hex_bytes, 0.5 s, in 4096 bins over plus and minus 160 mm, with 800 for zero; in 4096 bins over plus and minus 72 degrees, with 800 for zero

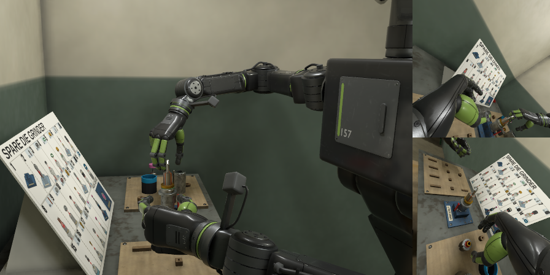R -95 292 1040, 1 100 0, -59 1 -81, 53, tips 15 13 124, 24 81 125, 6 80 125, -10 40 66, -21 39 59. L -68 253 656, -15 0 99, 99 0 15, 25, tips 15 -19 124, 15 -74 125, 7 -43 74, -10 -40 66, -21 -39 59. Base. Camera 415, 0 20 98, 100 -2 0

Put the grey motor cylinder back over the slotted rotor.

7F87EF9D48008008007B080081B8008007F08008007F48018008008008008008008008007FE800800800BED800800800800800800800800800800800800800800800800800800
